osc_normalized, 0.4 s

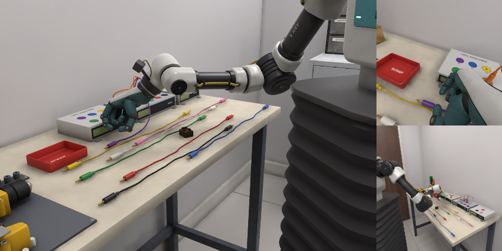R 490 -430 34, 34 34 -88, 71 -70 0, 10, tips 17 29 107, 17 65 108, 6 43 74, -10 40 66, -21 39 60. Base. Camera 575 546 390, -27 -90 -33, -96 29 -1

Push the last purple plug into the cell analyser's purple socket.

[-0.012, 0.011, -0.127, 0.002, 0.014, 0.001, 0.78, 0.000, 0.000, 0.000, 0.000, 0.000, 0.000, 0.000, 0.000, 0.000, 0.000, 0.000, 0.000, 0.000, 0.000, 0.000, 0.000, 0.000, 0.000]
